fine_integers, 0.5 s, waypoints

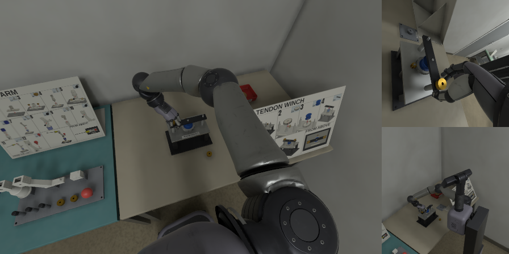R 502 -117 170, 3 0 -100, -86 -51 -2, 38, tips 13 14 105, 20 65 105, 5 65 105, -8 34 55. Base. Head -24 57. Camera 115 -29 744, 49 -22 -84, -41 -91 0
50233,-11708,17037,-27237,15445,-389,3817,1284,1387,10468,2004,6463,10528,485,6464,10523,-813,3363,5517,0,0,0,-4189,10017

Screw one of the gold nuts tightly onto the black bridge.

50341,-11711,17121,-31274,-3578,-392,3824,1298,1443,10471,2004,6483,10531,484,6471,10520,-814,3358,5443,-3,-8,0,-4186,9993
